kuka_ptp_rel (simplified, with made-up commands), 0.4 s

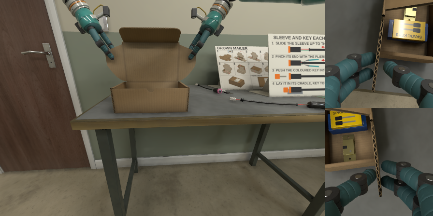R joints 105 51 -44 57 -82 92 -144, 672 -152 979, 9 50 -86, 99 -11 4, 5, tips 0 -12 146, 12 11 147, -12 9 147. L joints 110 50 -51 51 -77 92 -150, 677 152 979, 6 -49 -87, -100 -6 -3, 10, tips 0 14 145, 12 -11 147, -12 -14 146. Torso joints 379. Base. Head -4 20. Camera 188 -6 943, 94 -6 -34, -7 -100 0

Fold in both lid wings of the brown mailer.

R: PTP_REL {A1 -0.59, A2 0.65, A3 0.09, A4 1.98, A5 -0.21, A6 -0.77, A7 2.22}
R: GRIP(0.3)
R: SET_thumb({thumb_x 0.0, thumb_y 5.5, thumb_z -1.8})
R: SET_index({index_x 0.0, index_y -3.5, index_z -1.8})
R: SET_middle({middle_x 0.0, middle_y -1.8, middle_z -2.3})
L: PTP_REL {A1 -0.69, A2 1.05, A3 0.13, A4 2.48, A5 -0.20, A6 -1.06, A7 2.77}
L: GRIP(0.3)
L: SET_thumb({thumb_x 0.0, thumb_y -4.8, thumb_z 0.0})
L: SET_index({index_x 0.0, index_y -0.3, index_z -0.7})
L: SET_middle({middle_x 0.0, middle_y 4.5, middle_z 0.1})
